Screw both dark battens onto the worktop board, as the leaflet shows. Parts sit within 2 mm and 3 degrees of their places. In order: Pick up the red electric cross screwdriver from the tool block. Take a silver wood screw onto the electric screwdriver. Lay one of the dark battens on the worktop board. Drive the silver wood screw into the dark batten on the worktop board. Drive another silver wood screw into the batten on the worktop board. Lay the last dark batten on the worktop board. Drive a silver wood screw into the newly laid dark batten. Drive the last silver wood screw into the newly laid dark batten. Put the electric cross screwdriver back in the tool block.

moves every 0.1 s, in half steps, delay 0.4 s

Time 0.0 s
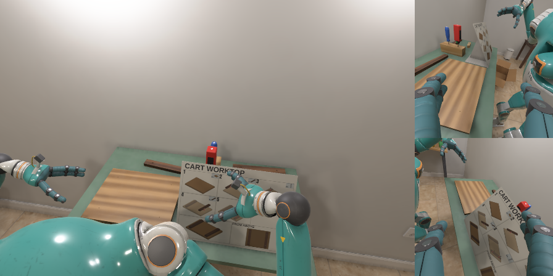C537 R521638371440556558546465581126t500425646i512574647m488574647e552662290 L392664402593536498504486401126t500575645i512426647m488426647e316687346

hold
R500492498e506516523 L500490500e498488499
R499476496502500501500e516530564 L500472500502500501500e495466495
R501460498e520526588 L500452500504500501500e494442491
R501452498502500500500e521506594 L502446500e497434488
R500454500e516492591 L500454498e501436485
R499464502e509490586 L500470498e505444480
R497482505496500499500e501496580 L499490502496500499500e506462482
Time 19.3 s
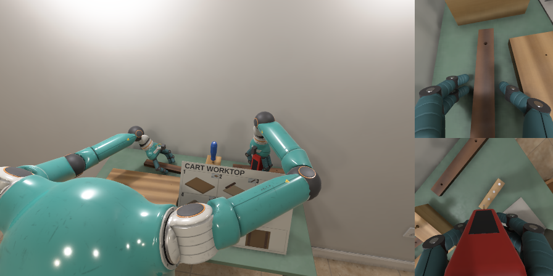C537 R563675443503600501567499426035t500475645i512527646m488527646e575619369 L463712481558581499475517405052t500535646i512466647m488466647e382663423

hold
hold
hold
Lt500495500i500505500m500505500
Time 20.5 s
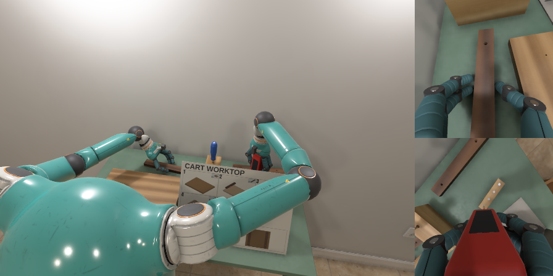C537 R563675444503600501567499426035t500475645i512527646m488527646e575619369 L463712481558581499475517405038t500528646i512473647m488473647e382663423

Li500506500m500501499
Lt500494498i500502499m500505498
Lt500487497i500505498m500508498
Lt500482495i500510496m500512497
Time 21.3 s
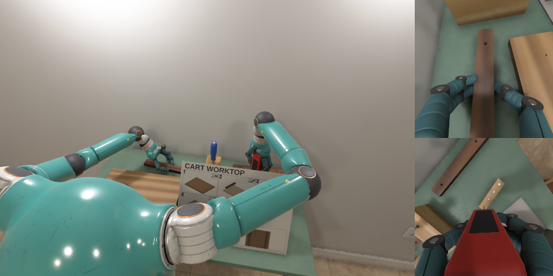C537 R563675444503600501567499426035t500475645i512527646m488527646e575619369 L463712481558581499475517405029t500524646i512481647m488476647e382663423

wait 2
R500488500 L500478498
R500476498 L499458496500496500500
R500466498 L499454484502484500500
R500468498 L497468468500472500500
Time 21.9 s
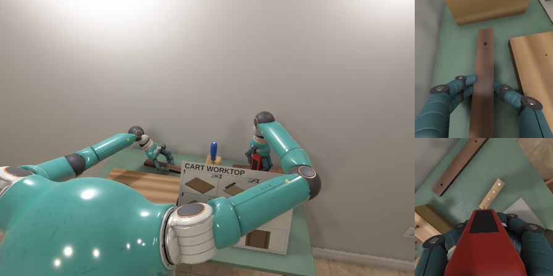C537 R563675444503600501567499426035t500475645i512527646m488527646e575619369 L463712481558581499475517405028t500523645i512480647m488476647e382663423

R498468498 L495482460500466500500
R500468500 L497490458500464498500
R500470500 L498496455500464498500e473532471
R500474498 L499496457500462500500
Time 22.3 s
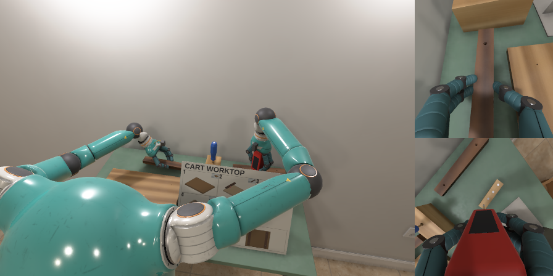C537 R563669443503600502567499426035t500475645i512527646m488527646e575616369 L462704478558581506486518403028t500523645i512480647m488476647e375663422

R500484498 L499496457498462500500
L499496459498462500500
L499498459500462500500
L499496459500462500500
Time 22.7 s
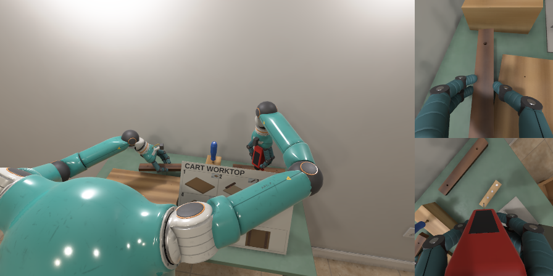C537 R563663443503600501567499426035t500475645i512527646m488527646e575614369 L462702469554581523513519403028t500523645i512480647m488476647e368669416

L499496457500464500500e519534473
L499496457500464500500
L499498459500462500500
L499496459500462500500e526514490
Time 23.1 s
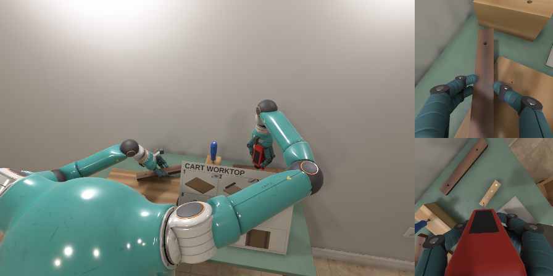C537 R563663443503600501567499426035t500475645i512527646m488527646e575614369 L461701461546581537540519410028t500523645i512480647m488476647e368675411

L499496459498462500500e522498505
L499494459498462500500e521484520
L501496459500464500500e520468536
L499498459500464502500e526460545
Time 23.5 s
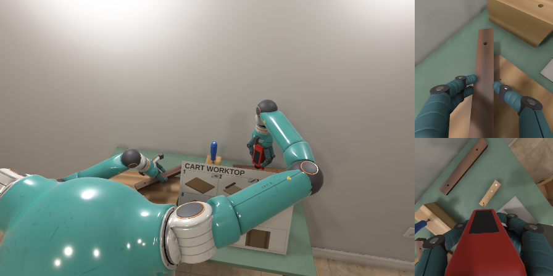C537 R563663443503600501567499426035t500475645i512527646m488527646e575614369 L461700452534581549563519425028t500523645i512480647m488476647e373681407

L498498462500462502500e535464539
L500496461500462500500e545474527
L499494459498462500500e551484517
L503496458498464500500e554462531
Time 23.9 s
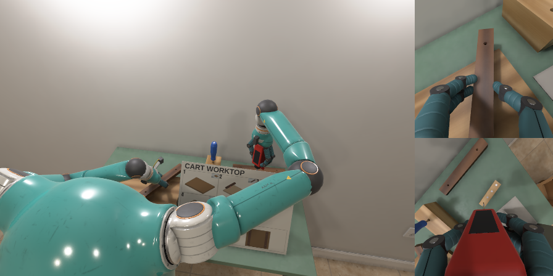C537 R563663443503600501567499426035t500475645i512527646m488527646e575614369 L461699444521580556580519443028t500523645i512480647m488476647e377677411

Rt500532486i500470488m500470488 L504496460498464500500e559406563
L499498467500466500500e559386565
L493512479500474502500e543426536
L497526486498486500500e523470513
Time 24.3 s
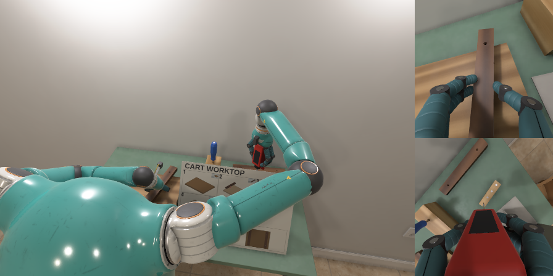C537 R563663443503600501567499426035t500475645i512527646m488527646e575614369 L460699434503580559594519470028t500523645i512480647m488476647e389669419

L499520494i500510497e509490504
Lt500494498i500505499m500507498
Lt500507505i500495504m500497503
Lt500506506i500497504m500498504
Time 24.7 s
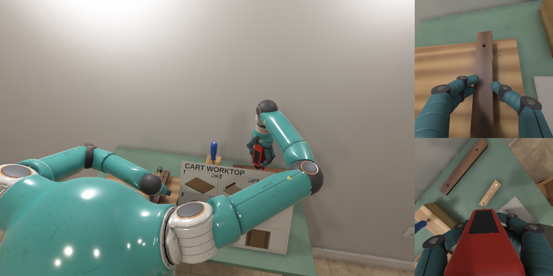C537 R563663443503600501567499426035t500474645i512527646m488527646e575614369 L460701429491580559597519488006t500511641i512491643m488486644e398652428

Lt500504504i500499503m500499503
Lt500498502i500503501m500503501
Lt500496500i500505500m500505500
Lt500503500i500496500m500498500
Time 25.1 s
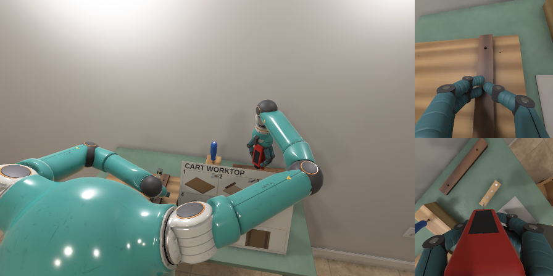C537 R563663443503600501567499426035t500474645i512527646m488527646e575614369 L460702429491580559597519488006t500512644i512490646m488488646e398652429

L500498500t500512500i500485500m500488500
L498496500t500521500i500477500m500479500e501486506
L498494502502500498500t500520500i500478500m500479500e500478510
L498492502t500514500i500485500e500478510
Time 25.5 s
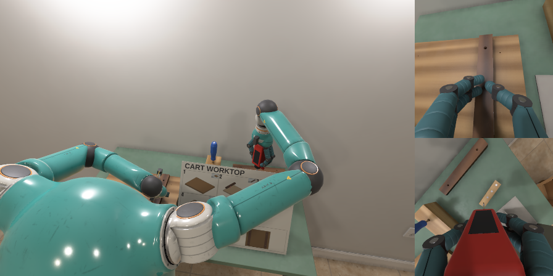C537 R563663443503600501567499426035t500474645i512527646m488527646e575614369 L460702429492580559597519488001t500510645i512493647m488491647e398652429

L498494500500498498500e500480508
L498496502e501480506
L498498500e501488504
hold
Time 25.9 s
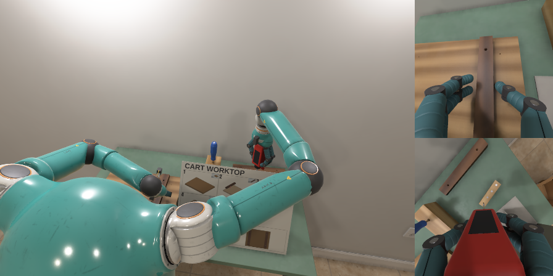C537 R563663443503600501567499426035t500474645i512527646m488527646e575614369 L460701429492580559598518488043t500531646i512471647m488471647e398650430

L500500500
hold
hold
hold
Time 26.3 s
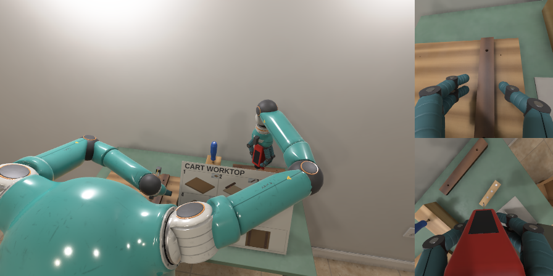C537 R563663443503600501567499426035t500474645i512527646m488527646e575614369 L459700429492580559598517489052t500535646i512466647m488466647e399646431

hold
L500502500
L500506500e502492502
L500508500e505486503
L500508500e505486505
L500510498e505488505
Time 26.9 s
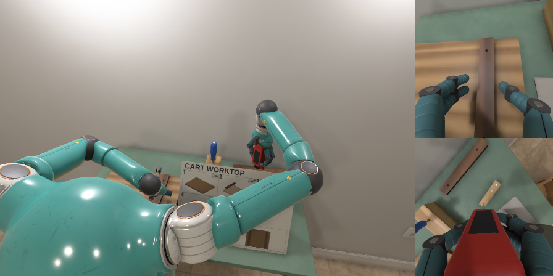C537 R563663443503600501567499426035t500474645i512527646m488527646e575614369 L459700430492580559598517489052t500535646i512466647m488466647e399646431

L498510500e505488503
L500510500502500498500e505488503
L500510500e505488503
L500510500e507488503
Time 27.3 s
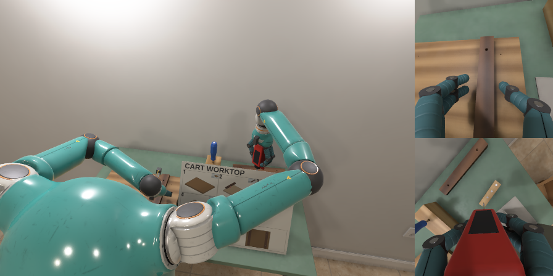C537 R563663443503600501567499426035t500474645i512527646m488527646e575614369 L459702430493580559598517489052t500535646i512466647m488466647e400643432

L500510500e507486503
L500510498e509488502
L500510498e509488502
L498510500e506488501
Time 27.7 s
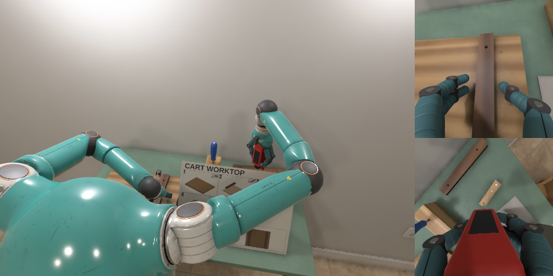C537 R563663443503600501567499426035t500474645i512527646m488527646e575614369 L459704430493580560598516489052t500535646i512466647m488466647e401641432

L498510500e506488501
L500510500e508488500
R500498500 L500500500e500500500
hold
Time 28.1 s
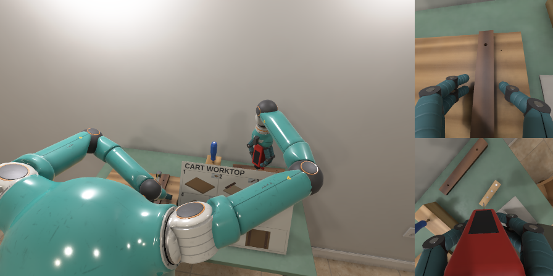C537 R563663443503600501567499426035t500474645i512527646m488527646e575614369 L459707430493580560598516489052t500535646i512466647m488466647e403638433

hold
hold
hold
hold
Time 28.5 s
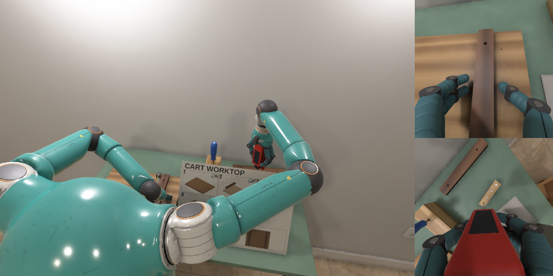C537 R563663443503600501567499426035t500474645i512527646m488527646e575614369 L459707430494580560598516489052t500535645i512466647m488466647e403637433

Lt500499500i500501500m500501500
Lt500495500i500505500m500505500
hold
Lt500495500i500505500m500505500
Lt500495500i500505500m500505500
Lt500495500i500505500m500505500
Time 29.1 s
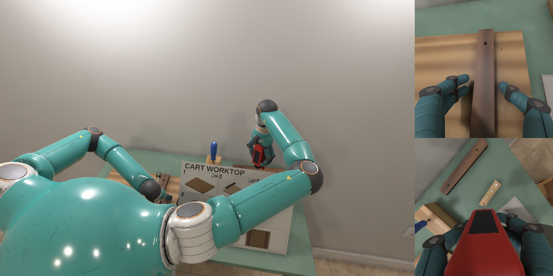C537 R563662443503600501567499426035t500474645i512527646m488527646e575614369 L459707430493580560598516489050t500534646i512467647m488467647e403637433

Lt500495500i500505500m500505500
Lt500495500i500505500m500505500
Lt500499500i500505500m500505500
Li500505500m500501500
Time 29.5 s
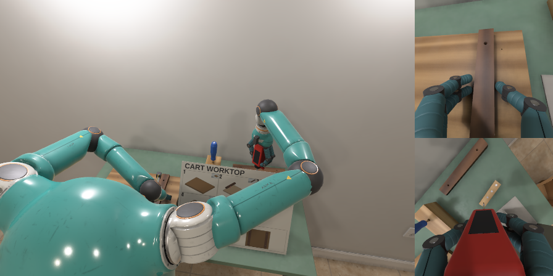C537 R563662443503600501567499426035t500474645i512527646m488527646e575614369 L459707430493580560598516489039t500528646i512473647m488473647e403637433

Li500505500
Li500505500
Lt500498499i500501499m500502499
Lt500492498i500505498m500506498
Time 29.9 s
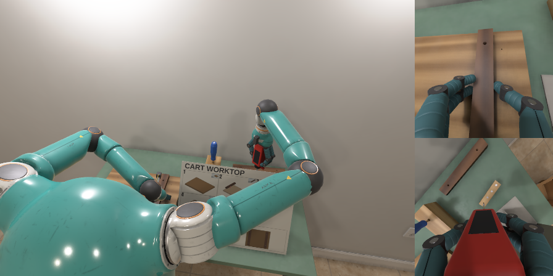C537 R563662443503600501567499426035t500474645i512527646m488527646e575614369 L459707430493580560598516489032t500526646i512479647m488476647e403637433

Lt500486496i500509497m500510497
Lt500483494i500512495m500513496
hold
Li500513496
Lt500485495i500514495
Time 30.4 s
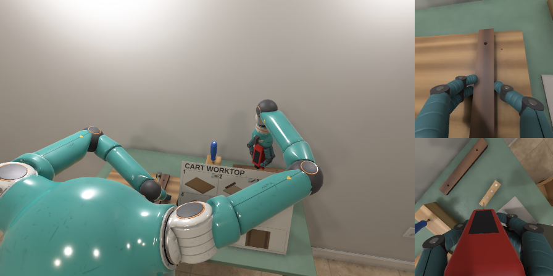C537 R563662443503600501567499426035t500474645i512527646m488527646e575614369 L459707430493580560598516489029t500525646i512481647m488476647e403637433

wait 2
L500490498e503486503
L500480498e505474505
L500476500e507468505
L500478500e507470505
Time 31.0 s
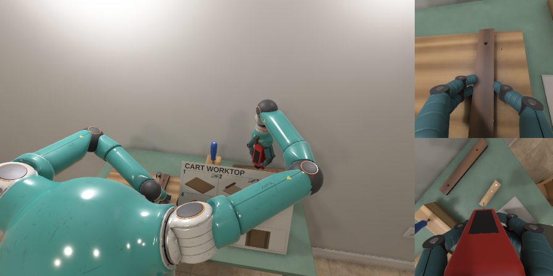C537 R563662443503600501567499426035t500474645i512527646m488527646e575614369 L459707430493580560598516489028t500524645i512481647m488477647e403637433

Le505482503
L500496500
hold
hold
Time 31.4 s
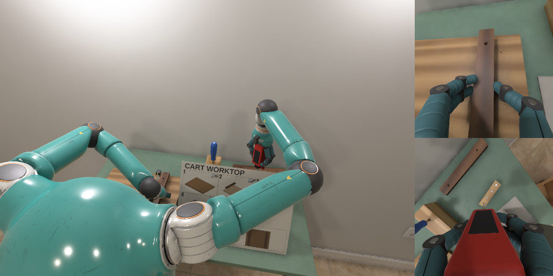C537 R563662443503600502567499426035t500474645i512527646m488527646e575613369 L459703430493580560598516489028t500524645i512481647m488477647e404633434

L513504495500500502500
L529508492501500504500
L537510490501502504500
L537510492503502503500e546498486
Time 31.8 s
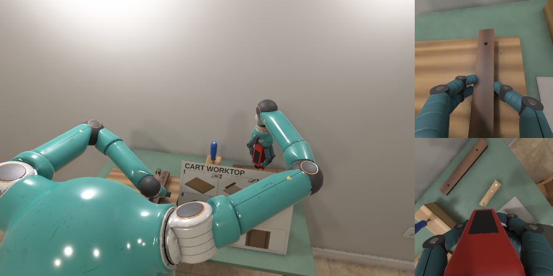C537 R563662443503600501567499426035t500474645i512527646m488527646e575614369 L459702430493580560598516489028t500524645i512481647m488477647e405630434

L525510492e541488489
L511510495e523488493
L502508500e510496498
Le502498500
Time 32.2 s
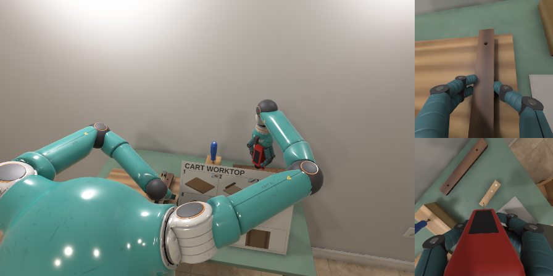C537 R563662443503600501567499426035t500474645i512527646m488527646e575614369 L465704428492580560598519488028t500524645i512481647m488477647e410632432

hold
hold
hold
L502504500
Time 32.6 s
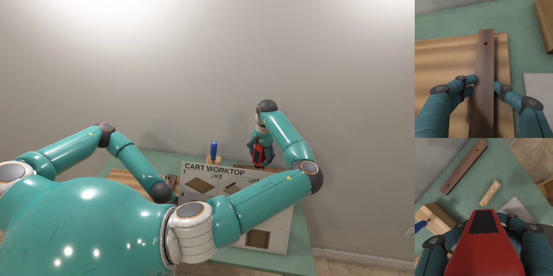C537 R563663443503600501567499426035t500474645i512527646m488527646e575614369 L468706428491579561597520488028t500524645i512481647m488477647e416630431

L502506500
L500508498
L500506498
L500508500
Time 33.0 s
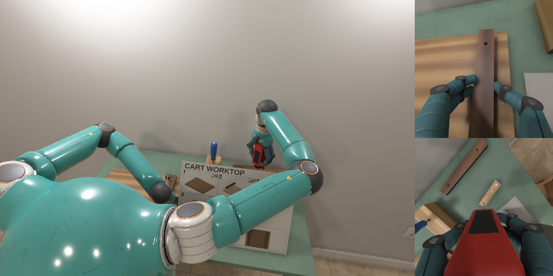C537 R563662443503600501567499426035t500474645i512527646m488527646e575614369 L468706428491579561597519488028t500524645i512481647m488477647e416630431

L500510500
hold
hold
hold
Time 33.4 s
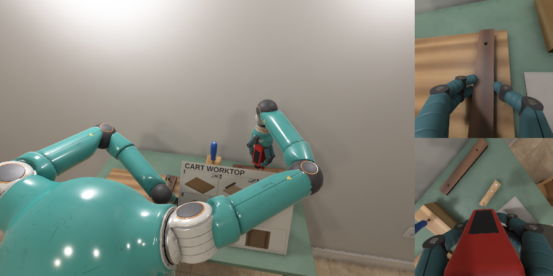C537 R563662443503600501567499426035t500474645i512527646m488527646e575614369 L468707428492579561597519489028t500524645i512481647m488476647e417631430

hold
hold
R480492502500494500500
R458486503500486500500
R433480504500478500500 Lt500487496i500516494
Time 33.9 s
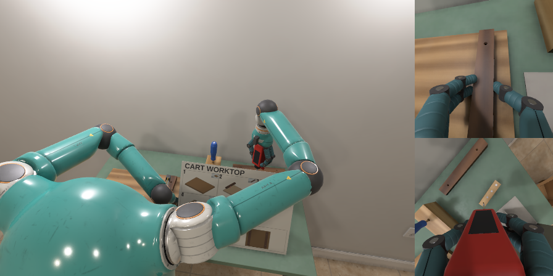C537 R563663443503600501567499426035t500474645i512527646m488527646e575614369 L468708428491579561597519489028t500523645i512480647m488476647e417631430

R415476504500472500500
R405474507500468500500
R401474507500468500500
R399478508500468500500
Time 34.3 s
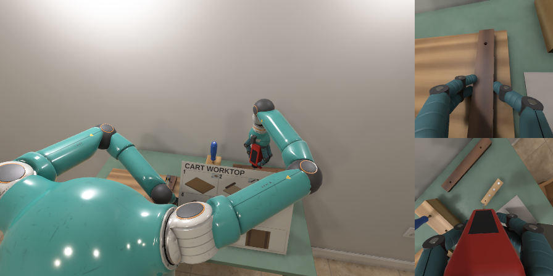C537 R557661443503600502572499431035t500474645i512527646m488527646e573613372 L468708428491579561597519489028t500523645i512480647m488476647e417631430

R399480506500466500500
R399484506498466500500
R399490506498466502500
R397494506500466502500e454486543
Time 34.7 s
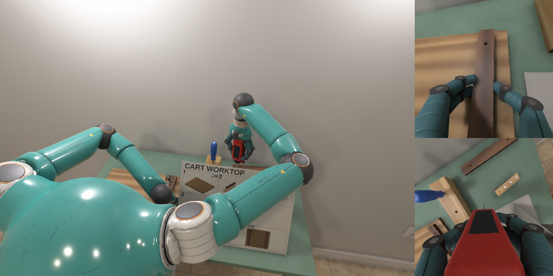C537 R539657444503600502585499447035t500474645i512527646m488527646e570613377 L468708428491579561597519489028t500523645i512480647m488476647e417631430

R399498506500466500500e452476541
R397502506500468500500e446486545
R399510506500468500500e440502546
R399510508500468500500e436504543
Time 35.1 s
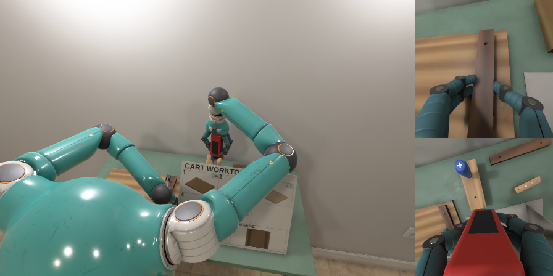C537 R516654445502600502596499471035t500474645i512527646m488527646e561612388 L468708428491579561597519489028t500523645i512480647m488476647e417631430

R401510507500468502500
R409518506500470502500
R421522503500474500500
R451528502500484500500
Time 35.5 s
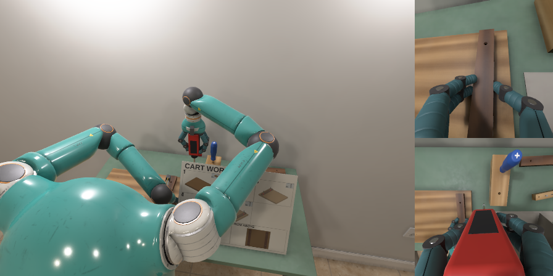C537 R494655446502600503600498495035t500474645i512527646m488527646e549610397 L468708428491579561597519489028t500523645i512480647m488476647e417631430

R480530502500492500500
R496522501
hold
hold
